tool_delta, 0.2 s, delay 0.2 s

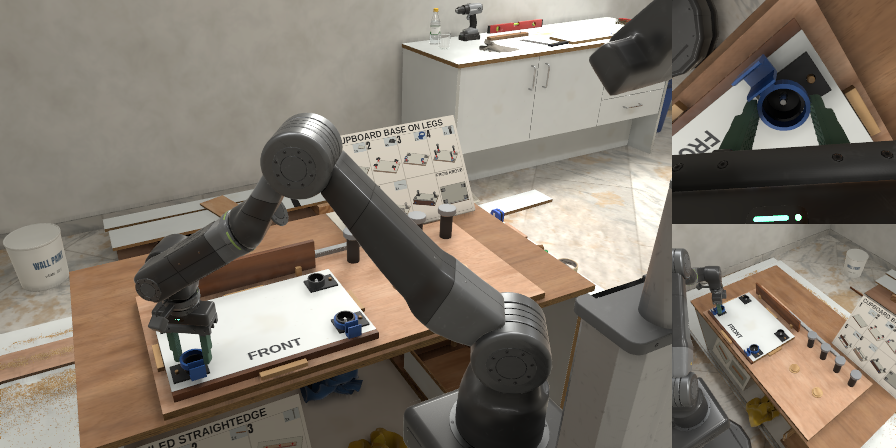R -310 779 910, 1 100 0, -99 1 16, 51. Base. Camera 1671, -2 48 88, 100 3 0

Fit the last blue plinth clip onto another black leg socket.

R500500510500500500492
